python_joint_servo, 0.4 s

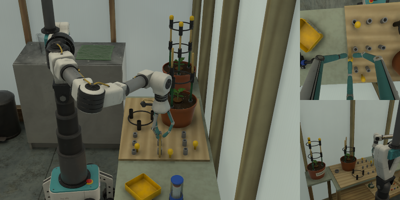R joints 89 72 -100 121 84 -81 1, 475 -358 952, 0 0 -100, 65 76 0, 21, tips 0 -17 199, 14 9 200, -15 9 199. Torso joints 424. Base. Camera 255 -1845 2074, 10 85 -52, 99 -11 0
arm.servo_j([1.561, 1.251, -1.744, 2.117, 1.462, -1.416, 0.010])
arm.gripper.move(0.021)
arm.move_thumb(0.000, -0.017, 0.199)
arm.move_index(0.014, 0.009, 0.200)
arm.move_middle(-0.015, 0.009, 0.199)
torso.move(0.424)
base.move(0.000, 0.000, 0.000)

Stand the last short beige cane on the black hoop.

arm.servo_j([1.524, 1.244, -1.757, 2.104, 1.428, -1.379, 0.011])
arm.gripper.move(0.000)
arm.move_thumb(0.000, -0.008, 0.198)
arm.move_index(0.006, 0.003, 0.198)
arm.move_middle(-0.007, 0.003, 0.198)
